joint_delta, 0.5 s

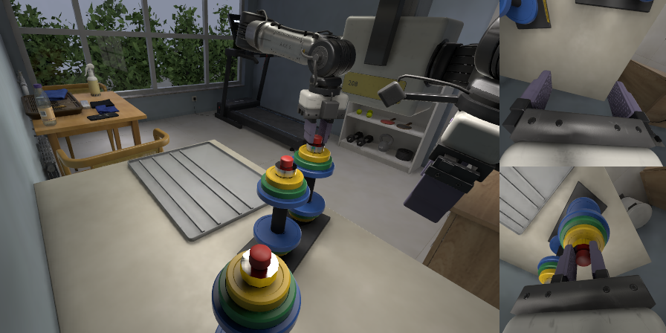R joints 98 6 -98 91 98 -83 25, 479 75 262, 1 0 -100, -86 51 0, 24. L joints 101 50 -98 78 105 -86 -54, 607 348 309, 2 -17 -99, -99 -14 0, 94. Torso joints 381. Base. Camera 977 397 479, -59 -65 -48, -76 65 6

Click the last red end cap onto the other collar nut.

R489500492503490507503476 L501501500503500499501500 T499 B500500500
